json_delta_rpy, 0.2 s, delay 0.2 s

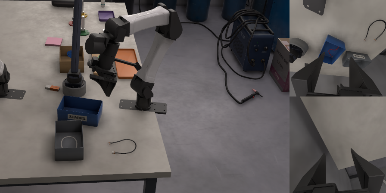R 398 -297 115, -4 0 -100, -2 100 1, 75. L 178 158 147, 11 -26 -96, 97 22 5, 75. Camera 1679 284 1130, -83 1 -56, -4 100 8

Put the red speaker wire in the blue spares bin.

{"left": {"position": {"x": -0.4, "y": 0.5, "z": 0.0}, "rotation": {"roll": -0.2, "pitch": -0.1, "yaw": 0.0}}}
